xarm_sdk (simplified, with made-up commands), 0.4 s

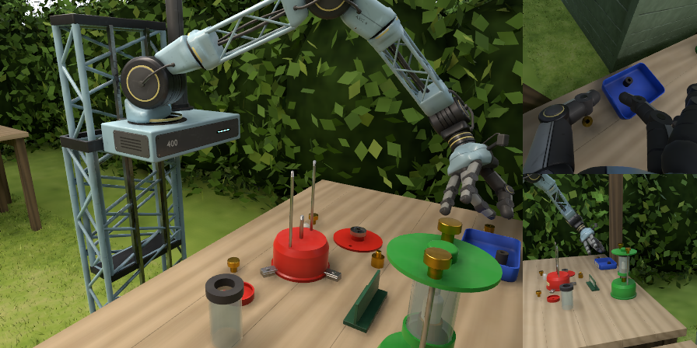R 890 273 86, 54 -52 -67, -58 -80 15, 32, tips 0 -29 176, 30 124 157, 0 26 178, -30 125 157. Camera 876 -686 426, -53 79 -31, 83 56 0
arm.set_servo_cartesian([890.0, 272.9, 86.2, 167.2, -46.8, -26.6])
arm.set_gripper_position(178)
arm.move_thumb(0.0, -29.0, 175.7)
arm.move_index(30.3, 124.5, 156.8)
arm.move_middle(0.0, 26.3, 177.9)
arm.move_ring(-30.3, 124.8, 156.8)

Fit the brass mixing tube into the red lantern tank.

arm.set_servo_cartesian([882.1, 310.2, 70.4, 165.4, -50.0, -45.4])
arm.move_thumb(0.0, -29.8, 175.7)
arm.move_index(30.3, 124.1, 157.3)
arm.move_middle(0.0, 26.5, 177.4)
arm.move_ring(-30.3, 124.2, 157.0)
